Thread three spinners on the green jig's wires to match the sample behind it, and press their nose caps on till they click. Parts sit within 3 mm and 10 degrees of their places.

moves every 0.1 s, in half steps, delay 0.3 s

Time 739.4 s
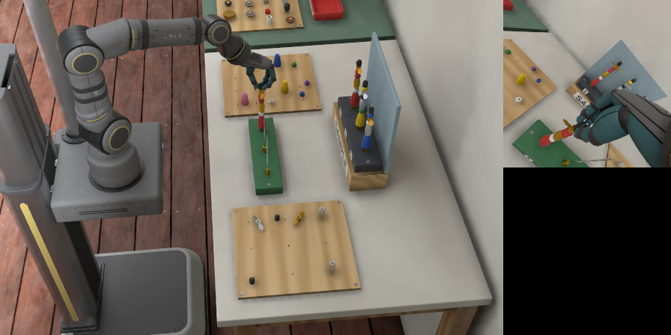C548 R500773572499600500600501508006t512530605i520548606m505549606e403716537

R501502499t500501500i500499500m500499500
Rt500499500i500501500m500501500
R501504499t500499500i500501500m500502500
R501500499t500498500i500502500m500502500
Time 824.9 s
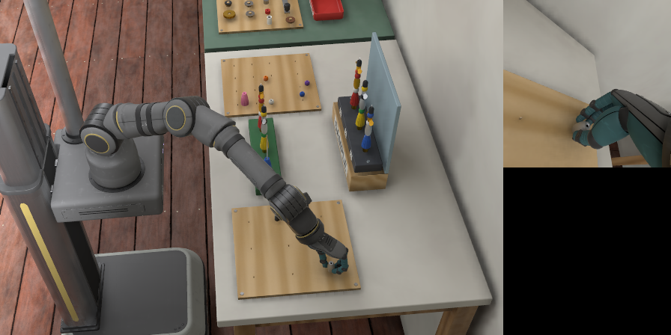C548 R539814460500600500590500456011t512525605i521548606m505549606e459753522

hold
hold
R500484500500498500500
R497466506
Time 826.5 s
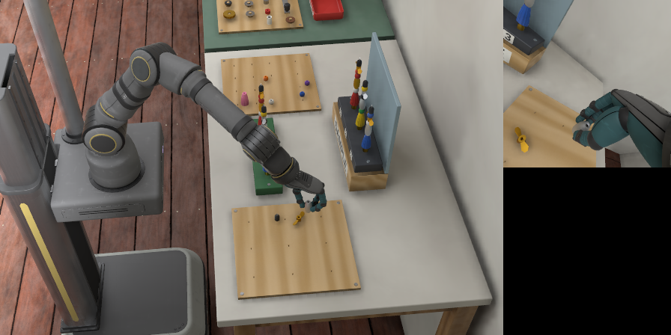C548 R526788487501600500597499477010t512525604i521547606m505549605e440727539

R448458611500478500500
R446462612500478500500
R446470612500478500500
R448478608501480501500
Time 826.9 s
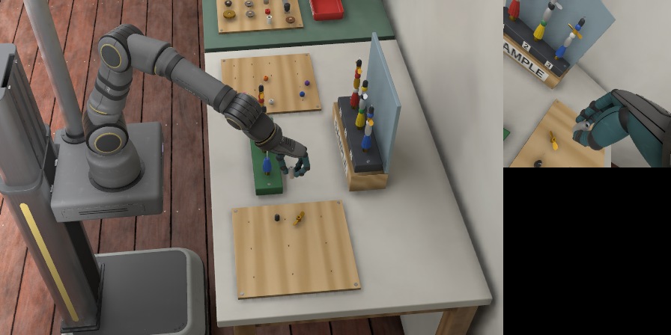C548 R517778505500600500599500490010t512525604i521547606m505549605e423718543

R459486588501484501500
R470492565501488501500
R485496536
R493498516
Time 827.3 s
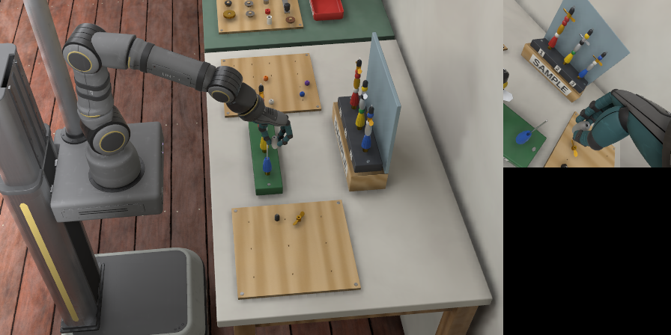C548 R507773524501600500600499502010t512525604i521547606m505549605e405716538

hold
hold
hold
R504508499
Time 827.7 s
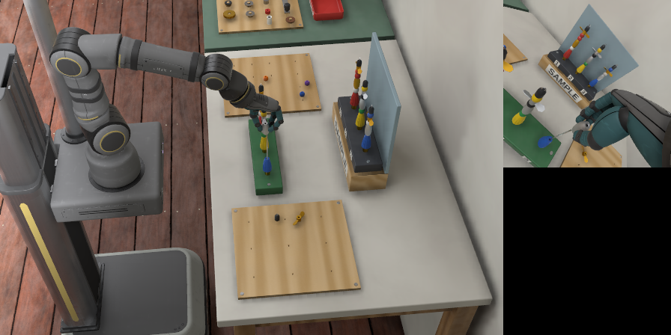C548 R503772532500600500600500507010t512525604i521547606m505549605e400716535

R506518500
R506534500
R504548499
R501570499
R501586499
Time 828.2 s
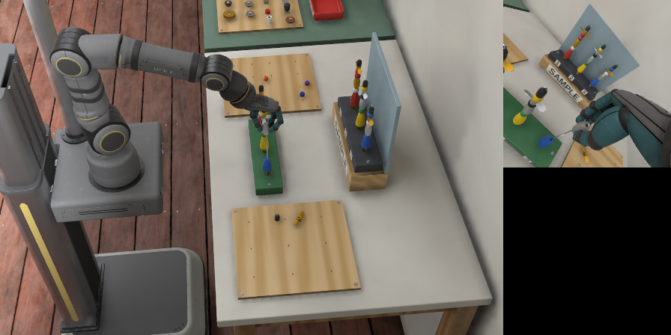C548 R504773533500600500600500507010t512525604i521547606m505549605e400716536

R501588499
R501572499
R501544499
hold
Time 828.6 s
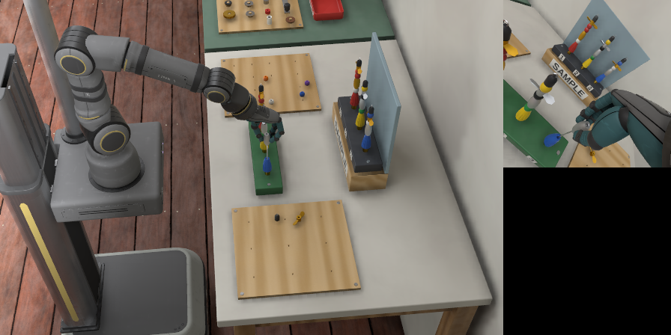C548 R504784533500600500600500507010t512525604i521547606m505549605e403716537

R501506499
hold
hold
hold
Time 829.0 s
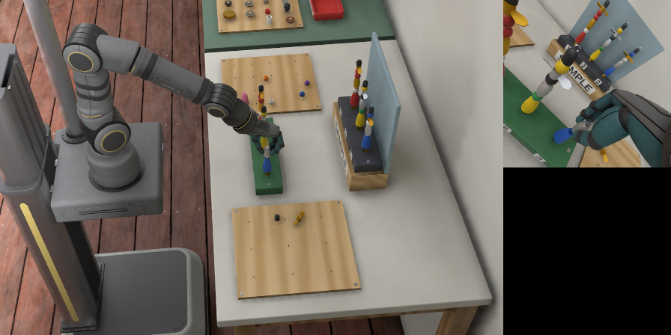C548 R504793533500600500600500507010t512525604i521547606m505549605e407716538

R500500500t501502500i499498500
R500502500t499500500i500499500m500499500
Rt500499500i500501500m500501500
R501502499t500498500i500502500m500502500
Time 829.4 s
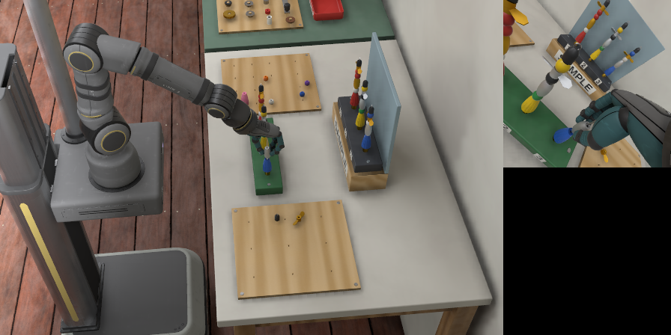C548 R504793533500600500600500507010t512525604i521547606m505549605e407716539

R501500499t500498500i500504500m500503500
R501494499t500497500m500504500
R500478500t500492500i499510499m500509500
R501456501t501490500i499511499m500512500
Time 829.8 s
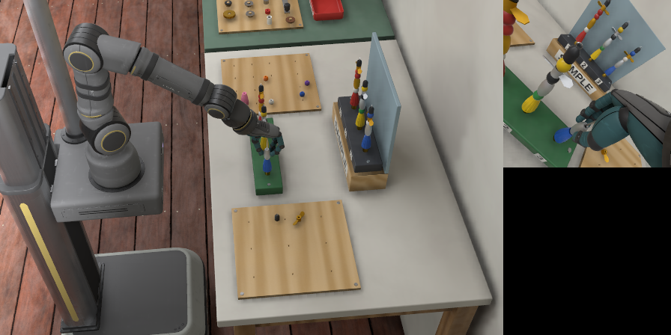C548 R504794533500600500600500507014t512523605i521549607m505550605e407716539

R502424507500496500500t501493500i499512499
R503396520500494500500t501498500
R502386544500492500500e472502483
R505392572499492501500i500501500
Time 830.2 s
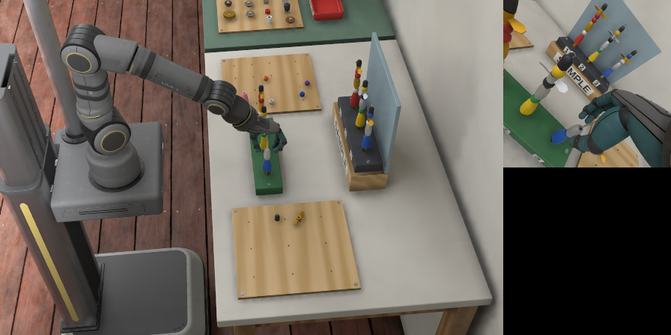C548 R504789533500600500600500507032t512516605i520558606m505561605e406716538

R505414600499490501500
R507438619500490500500
R507464633500490500500
R509482637500490500500
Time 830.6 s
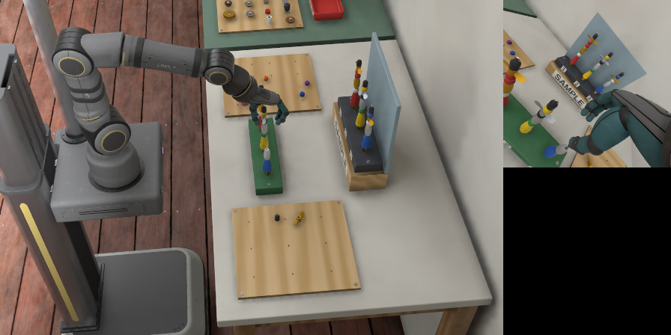C548 R504773539500600500599500511037t513515605i520564605m505564605e401716536

R509502640501490501500
R509520640501490501500
R507542633501490499500
R507560624501490499500
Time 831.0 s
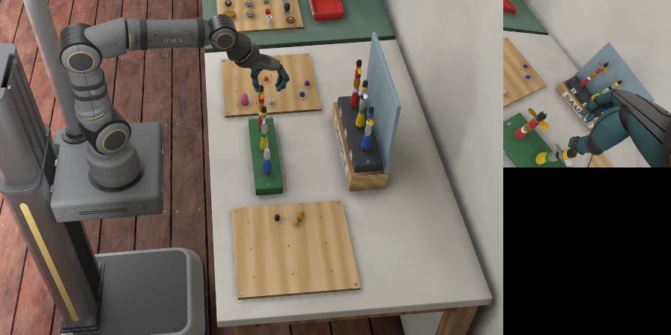C548 R505765563500600499598500518036t513515605i520564605m505564605e403716538

R506580612501490499500
R505596598501490501500
R505612581500490500500
R504622565500490500500
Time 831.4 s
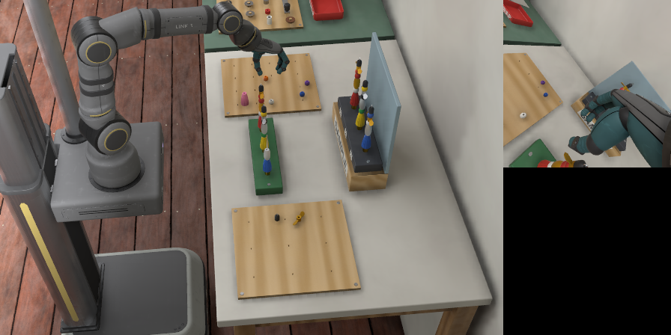C548 R507772586500600499597500523036t513515605i520564605m505564605e410716545

R503630551501490499500
R502628538503492500500
R502608524503494500500
R500580514500494500500
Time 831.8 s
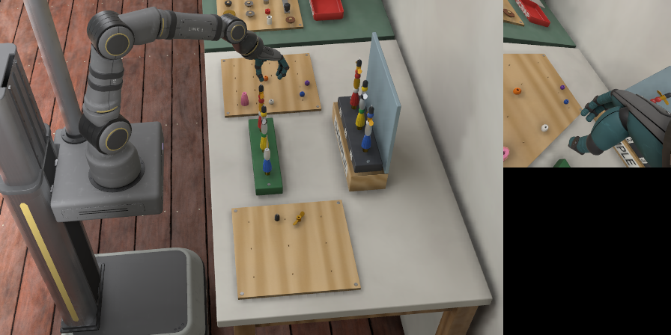C548 R507791599500600499596501529036t513515605i520564605m505564605e417718553

R500544506
R501520501
hold
hold
